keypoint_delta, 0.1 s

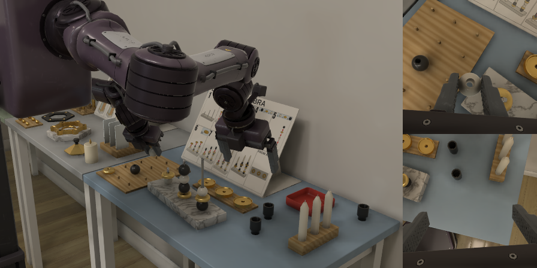R 113 439 1028, 23 90 36, 84 0 -55, 110. L -154 581 1441, 25 80 55, 92 0 -40, 28. Base. Camera 709, 0 34 94, 100 0 0

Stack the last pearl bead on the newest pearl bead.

R500500500 L518484472510499486528499493 B500500500
